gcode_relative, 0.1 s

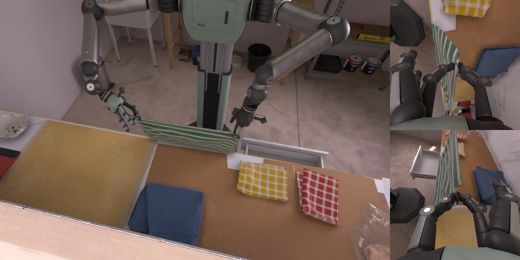R 548 -278 1102, 13 85 -51, 96 2 29, 0, tips 0 -5 144, 23 78 145, 0 7 148, -23 87 141. L 549 189 1106, 15 -21 -97, 99 1 15, 0, tips 0 10 146, 23 -78 145, 0 -6 148, -23 -78 145. Base. Camera 1223 149 1979, -59 -13 -79, -22 98 1

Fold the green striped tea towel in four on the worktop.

T1 G91 G1 X10.9 Y0.2 Z-4.4 A0.2 B-0.6 C-0.2 S0.3
T2 G91 G1 X10.4 Y-0.1 Z-5.3 A-0.1 B-0.5 C-0.1 S0.1
